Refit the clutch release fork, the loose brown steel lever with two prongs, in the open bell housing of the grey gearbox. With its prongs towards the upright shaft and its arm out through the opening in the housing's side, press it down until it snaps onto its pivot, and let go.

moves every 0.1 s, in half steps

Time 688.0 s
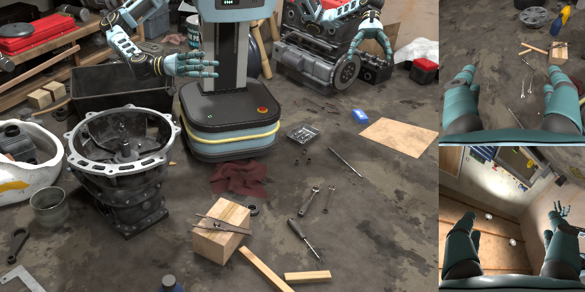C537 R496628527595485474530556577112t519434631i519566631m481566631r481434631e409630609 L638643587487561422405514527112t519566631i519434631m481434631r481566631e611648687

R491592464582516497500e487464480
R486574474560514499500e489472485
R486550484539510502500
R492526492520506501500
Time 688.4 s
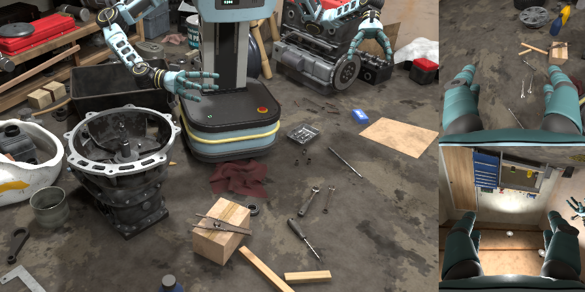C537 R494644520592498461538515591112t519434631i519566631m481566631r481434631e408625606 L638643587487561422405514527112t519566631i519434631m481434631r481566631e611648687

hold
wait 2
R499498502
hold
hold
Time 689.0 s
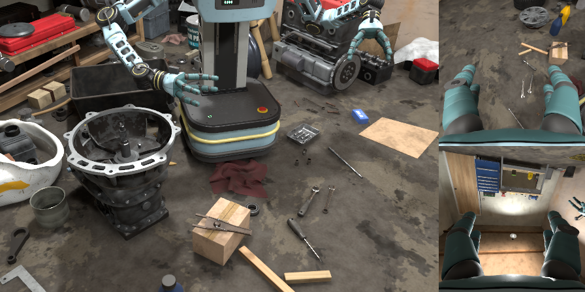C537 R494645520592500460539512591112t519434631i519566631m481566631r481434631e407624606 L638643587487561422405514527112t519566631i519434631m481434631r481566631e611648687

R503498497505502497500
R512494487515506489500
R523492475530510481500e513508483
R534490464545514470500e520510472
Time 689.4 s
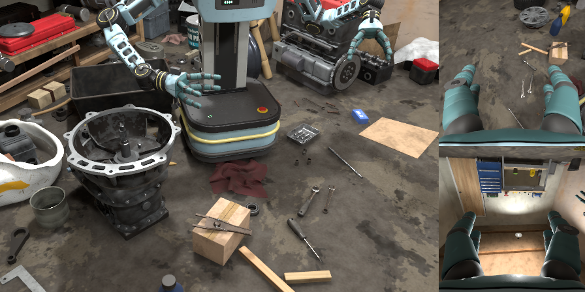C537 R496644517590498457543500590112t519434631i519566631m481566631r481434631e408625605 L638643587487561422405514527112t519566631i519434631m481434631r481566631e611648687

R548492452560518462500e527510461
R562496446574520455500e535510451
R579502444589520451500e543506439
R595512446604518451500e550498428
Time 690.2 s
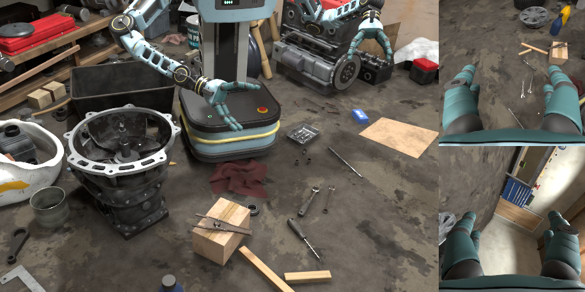C537 R525650503581517443534408521112t519434631i519566631m481566631r481434631e423624585 L638643587487561422405514527112t519566631i519434631m481434631r481566631e611648687

R593564514630526495500e568418412
R564568525626534508500e566404420
R527564530617542520500e563394432
R487554526606552530500e560382443
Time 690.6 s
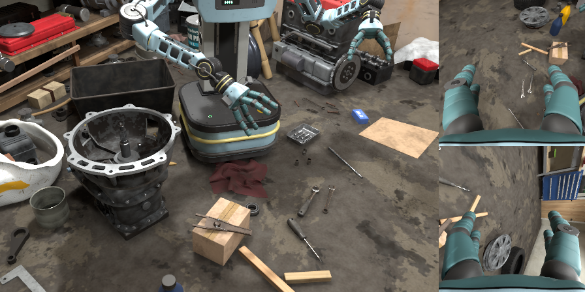C537 R535661506571552453533415458112t519434631i519566631m481566631r481434631e434611572 L638643587487561422405514527112t519566631i519434631m481434631r481566631e611648687

R449538520591560538500e555380456
R421520510576566541500e549378471 Le501504498
R402502503562570541500e541386484
R393484499548570539500e537394493
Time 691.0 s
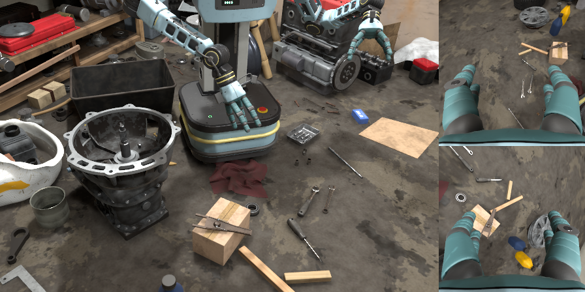C537 R522667508538586465521456413112t519434631i519566631m481566631r481434631e442592566 L638643587487561422405514527112t519566631i519434631m481434631r481566631e611648687

R395474497536566534500e531408500
R408468497527558530500e526424505
R426470497519546522500e521442506
R449476497512532516500e515464504
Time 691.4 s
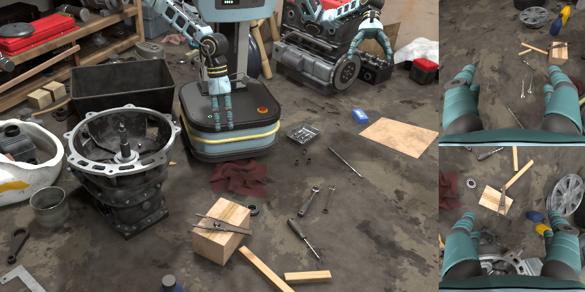C537 R507662507513595471497472404112t519434631i519566631m481566631r481434631e446578567 L638643587487561422405514527112t519566631i519434631m481434631r481566631e611648687

R473486499e510480503
hold
R498496501499502502500
hold
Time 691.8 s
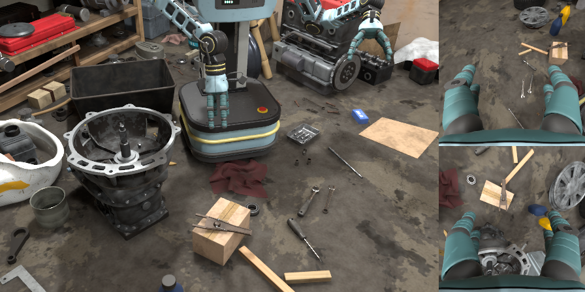C537 R505661507509596472492473404112t519434631i519566631m481566631r481434631e447575567 L638643587487561422405514527112t519566631i519434631m481434631r481566631e611648687

hold
hold
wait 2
R500502500 L499500502
R500508500e500512500 L499508502e502508501
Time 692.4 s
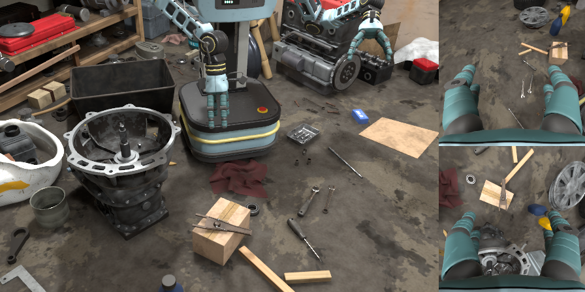C537 R505661507509596472493473404112t519434631i519566631m481566631r481434631e447575567 L638643587487561422405514527112t519566631i519434631m481434631r481566631e611648687

R499518502e500520500 L499516502e502518501
R498528501e500532500 L499528502e504530499
R498538501e500540500 L498536499e502540499
R498548499e502550499 L498548499e500548500
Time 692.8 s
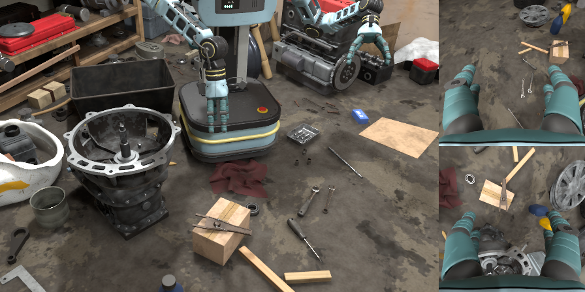C537 R505665507509596472493473404112t519434631i519566631m481566631r481434631e447579567 L638647587487561422405514527112t519566631i519434631m481434631r481566631e611652687

R500558500e502556499 L498556499e498552501
R500564500e503560497 L499564502e495556503
R499562502e502560499 L499562502e496556501
R499556502e502556499 L499558502e498556499
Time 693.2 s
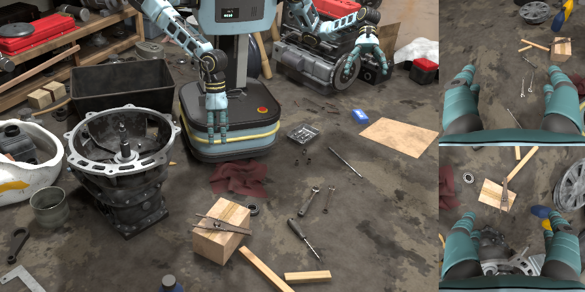C537 R505675507509596472493473404112t519434631i519566631m481566631r481434631e447589567 L638657587487561422405514527112t519566631i519434631m481434631r481566631e610660687

R499552502e500554500 L499552502e501554498
R500552500e500554500 L499552502e502554501
R500554500e500556500 L500554500e502554501
R500552500e500556500 L498552499e502554499
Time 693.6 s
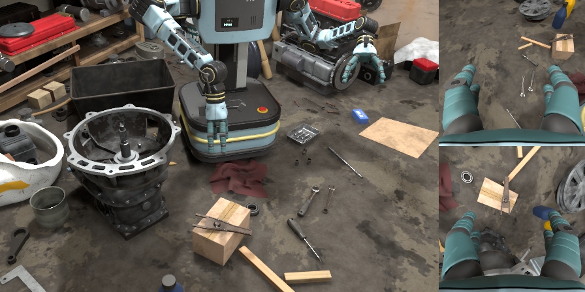C537 R505685507509596472493473404112t519434631i519566631m481566631r481434631e447598567 L638667587487561422405514527112t519566631i519434631m481434631r481566631e610669688

R499554502e500556500 L498554499e501554498
R498552501e500554500 L499550502e501554498
R498552501e500554500 L499550502e500554500
R500550500e500552500 L499550502e502552499
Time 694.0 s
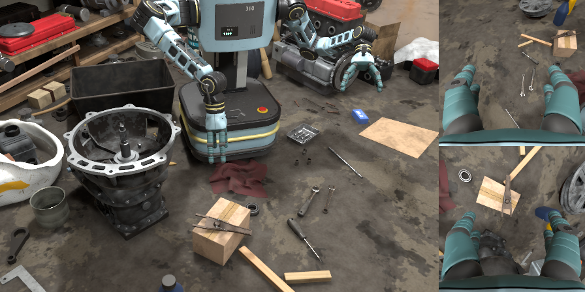C537 R505694507509596472493473404112t519434631i519566631m481566631r481434631e447607567 L638676587487561422405514527112t519566631i519434631m481434631r481566631e610678687

R500550500e500554500 L498550499e502552499
R500552500e502554499 L500554500e500554500
R499552502e500554500 L500554500e500554500
R499552502e500554500 L499552502e500554500
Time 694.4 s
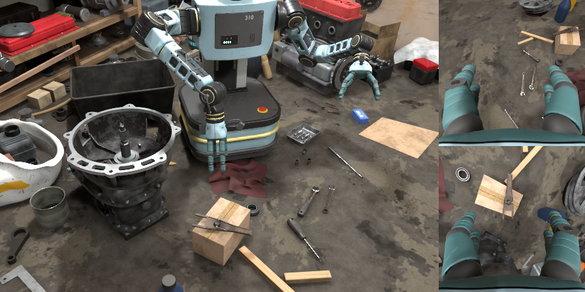C537 R505702507509596472493473404112t519434631i519566631m481566631r481434631e447615567 L638683587487561422405514527112t519566631i519434631m481434631r481566631e610687687

R499550502e500554500 L499550502e502554501
R500552500e500556500 L499552502e502554501
R500556500e502556501 L500554500e500556500
R500554500e500556500 L498552499e501554498
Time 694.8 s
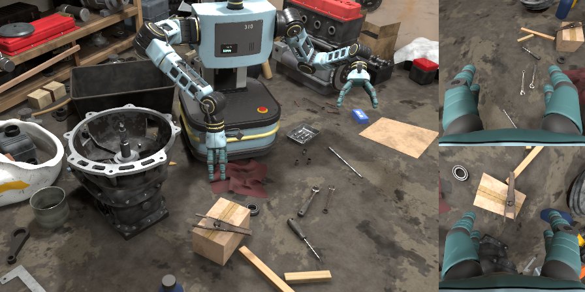C537 R505711507509596472493473404112t519434631i519566631m481566631r481434631e447624567 L638692587487561422405514527112t519566631i519434631m481434631r481566631e610696687

R499554502e500554500 L498552499e500554500
R498552501e500554500 L499552502e500554500
R498552501e500554500 L499552502e502554501
R500552500e500556500 L499554502e502556501
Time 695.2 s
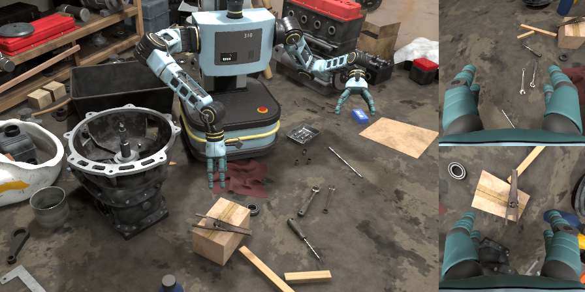C537 R505721507509596472493473404112t519434631i519566631m481566631r481434631e447633567 L638702587487561422405514527112t519566631i519434631m481434631r481566631e610705687

R500556500e502558501 L500556500e500556500
R500554500e502558499 L500554500e500556500
R500554500e500556500 L500552500e501554498
R500552500e500554500 L500552500e500554500
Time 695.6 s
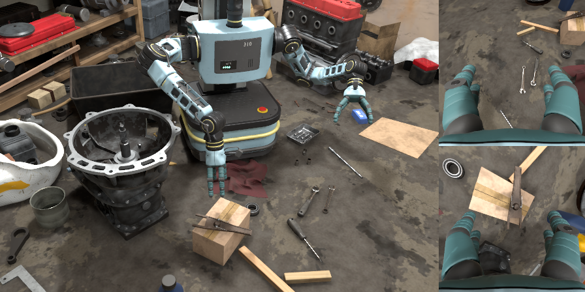C537 R505729507509596472493473404112t519434631i519566631m481566631r481434631e447642567 L638710587487561422405514527112t519566631i519434631m481434631r481566631e610714687

R500550500e500554500 L500550500e502554499
R500544500e499550502 L500546500e504552499
R499536502e498544501 L498536501e507548498
R499526502e499532502 L498524501e505534497
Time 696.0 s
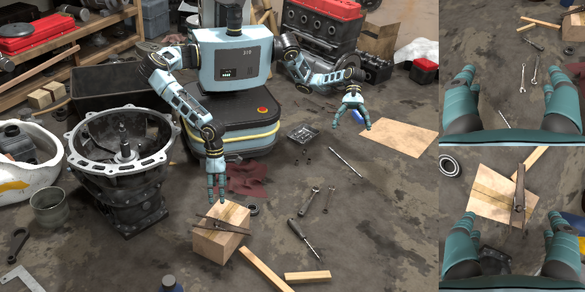C537 R505737507509596472493473404112t519434631i519566631m481566631r481434631e447650567 L638719587487561422405514527112t519566631i519434631m481434631r481566631e611722687

L499514502e502520499
L500506500
hold
hold
hold
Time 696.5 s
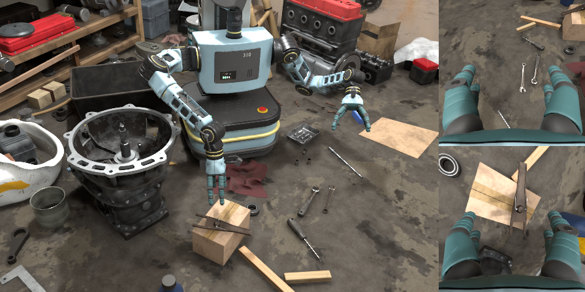C537 R505738507509596472493473404112t519434631i519566631m481566631r481434631e447652567 L638720587487561422405514527112t519566631i519434631m481434631r481566631e611725687

R502512494506502502500e508522492
R504526486513502505500e521544485
R506546477524506510500e548572475
R508562469532506512500e575590474
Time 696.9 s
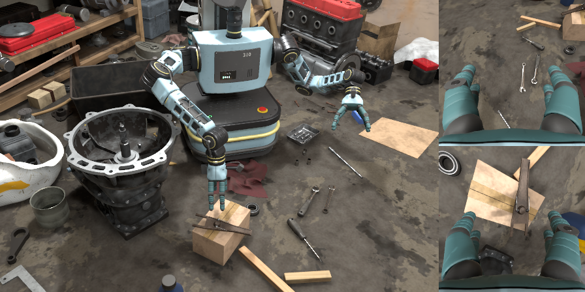C537 R505741506506597478492478403112t519434631i519566631m481566631r481434631e450658565 L638720587487561422405514527112t519566631i519434631m481434631r481566631e611725687

R511576468536508513500
R512580470534506513500
R509576480527506509500
R507566489
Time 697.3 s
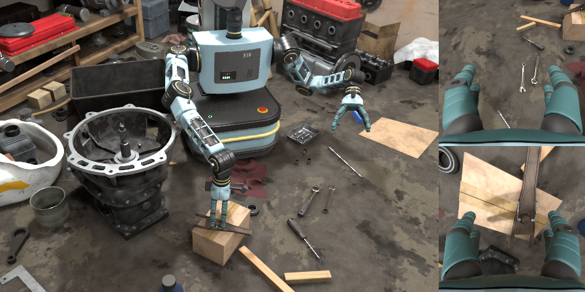C537 R507755501498600499489499401112t519434631i519566631m481566631r481434631e468675563 L638720587487561422405514527112t519566631i519434631m481434631r481566631e611725687

R503556497506502502500
R501546498t500502500i500499500m500499500r500502500
R499530502t500504501i500493502m500493502r500507502
R501514504499500502500t500504500i500496500m500496500r500504500
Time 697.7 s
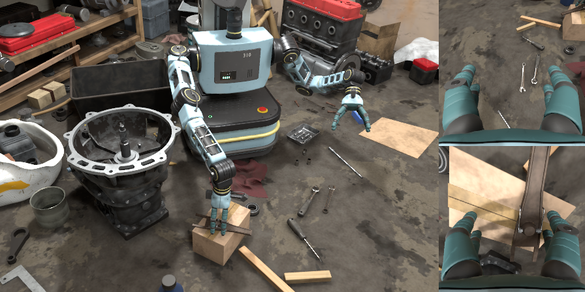C537 R507762501497600501488501401112t519436631i519564631m481565631r481436631e475683565 L638720587487561422405514527112t519566631i519434631m481434631r481566631e611725687

R501504504499500504500t500502501i500497501m500497501r500503501
R500500506500500506500t500506501i500491502m500491502r500509502
R500500506500500506500t500504499i500497499m500497499r500503499
R500498508500500506500t500502499m500502499
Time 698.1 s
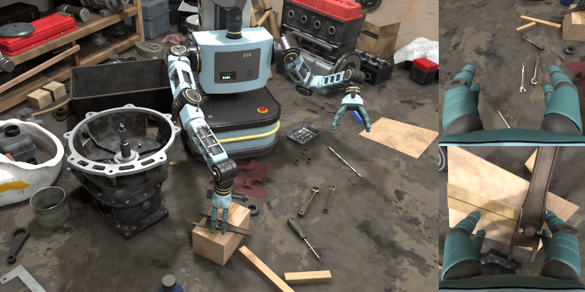C537 R507763501494600501488500401099t519442632i519558632m481558632r481443633e476683565 L638720587487561422405514527112t519566631i519434631m481434631r481566631e611725687

R502498509500500506500t500502499i500505498r500500498
R502498509500500506500t500504500r500502499
R502498507500500506500r500504500
R500500506500500506500t500504500r500505500
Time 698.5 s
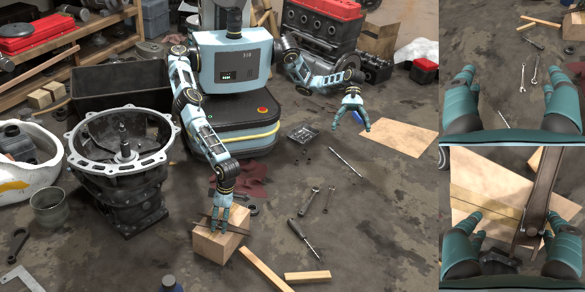C537 R507763503491600501488500401101t519445631i519563631m481563631r481445631e477683565 L638720587487561422405514527112t519566631i519434631m481434631r481566631e611725687

R500500506500500506500t500504500m500501500r500505500
R500500508t500504500r500504500
R500498508t500504500r500505500
R500498508t500504500r500505500
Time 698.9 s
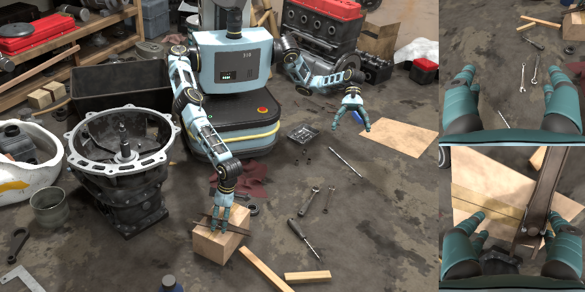C537 R507763504488599501488500401098t519450631i519564630m481565631r481450631e478683565 L638720587487561422405514527112t519566631i519434631m481434631r481566631e611725687

R500498508t500504500r500505500
R500500508t500504500r500505500
R502498509t500504500r500505500
R502498509t500504500r500505500
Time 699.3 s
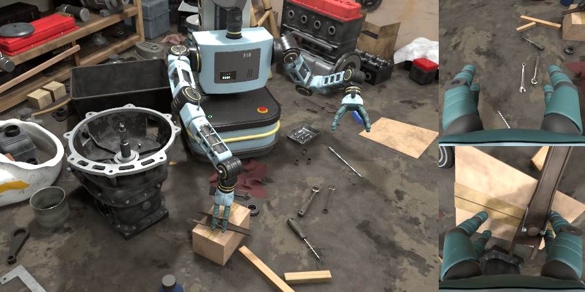C537 R507763505488599501488500401094t519455631i519565630m481564631r481455631e476682565 L638720587487561422405514527112t519566631i519434631m481434631r481566631e611725687

R500498508t500504500r500505500
R500500508t500504500r500505500
Rt500505500
Rt500502500i500492502m500494502r500504500
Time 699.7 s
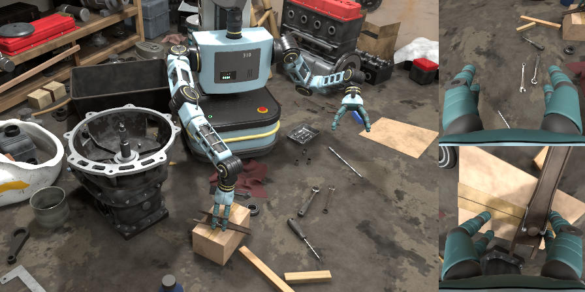C537 R508763506488599501488500401089t519460631i519565630m481564631r481460631e474680564 L638720587487561422405514527112t519566631i519434631m481434631r481566631e611725687

Rt500506499i500485504m500487503r500510499
Rt500510499i500476505m500478505r500518498
Rt500512499i500475504m500477504r500520497
Rt500513498i500477501m500480501r500519496
